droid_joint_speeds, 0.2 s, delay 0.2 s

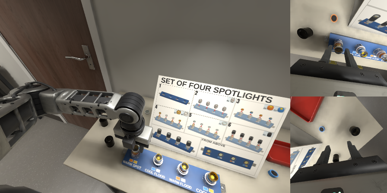R joints 85 98 -98 124 -97 78 -110, 290 -410 112, 0 0 -100, -68 -73 0, 54. L joints 63 39 -82 129 68 -96 84, 297 109 87, -1 0 -100, -6 -100 0, 40. Torso joints 429. Base. Camera 120 23 508, 71 20 -67, 27 -96 0

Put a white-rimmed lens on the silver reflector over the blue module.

[0.00, 0.00, 0.00, 0.00, 0.00, 0.00, 0.00, 0.51, 0.11, 0.32, 0.17, -0.32, 0.18, 0.08, -0.63, 0.60, 0.000, 0.000, 0.000, 0.00]
